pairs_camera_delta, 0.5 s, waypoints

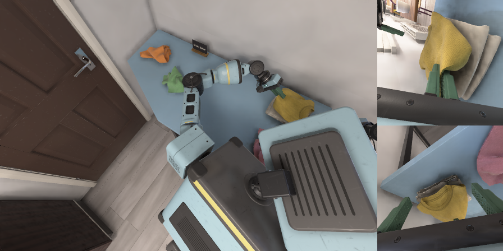R 630 14 803, -21 -4 98, -83 54 -15, 110. L 475 -150 910, 74 63 23, -33 5 94, 4. Base. Camera 1746, -10 -38 -92

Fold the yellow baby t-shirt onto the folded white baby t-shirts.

R: position x=-36 y=+14 z=-30 rotation rx=+1.2 ry=+9.7 rz=+17.2 | L: position x=-4 y=-15 z=-37 rotation rx=+5.6 ry=-7.6 rz=+2.5 grip=+1 | base forward=+0 left=+0 turn_left=+0.0
